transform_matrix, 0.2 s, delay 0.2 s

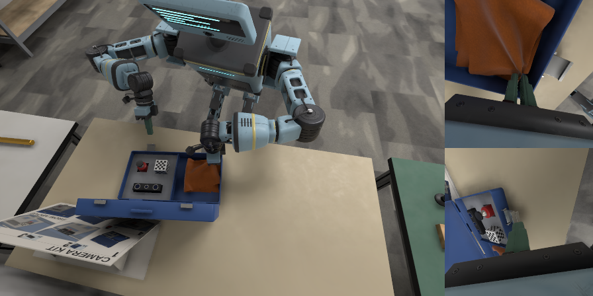R 497 -191 80, 48 16 -86, -82 -27 -51, 0. L 511 112 36, -1 0 -100, -91 -40 1, 7. Base. Camera 852 303 823, -45 -20 -87, -36 93 -3
right matrix: 0.315 -0.816 0.484 0.497 -0.949 -0.271 0.159 -0.191 0.001 -0.510 -0.860 0.080; gripper: 0.000
left matrix: 0.404 -0.915 -0.011 0.511 -0.915 -0.404 -0.004 0.112 -0.001 0.012 -1.000 0.036; gripper: 0.007
base: 0.000 0.000 0.000

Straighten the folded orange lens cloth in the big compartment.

left matrix: 0.307 -0.952 -0.003 0.509 -0.952 -0.307 -0.003 0.110 0.002 0.003 -1.000 0.026; gripper: 0.008
